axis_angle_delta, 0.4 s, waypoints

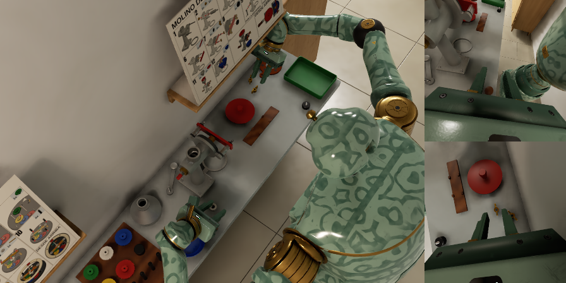R 568 -313 863, 3 52 -85, 100 -4 1, 29. L 370 182 934, -1 -79 -61, -100 2 0, 37. Base. Camera -13 539 2315, 34 -34 -88, -79 -62 -7

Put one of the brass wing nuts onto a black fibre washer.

right position: 0.0 0.3 -1.5; rotation: -0.80 0.60 -0.04 1.4
left position: 0.0 0.0 0.0
base: 0.0 0.0 0.0
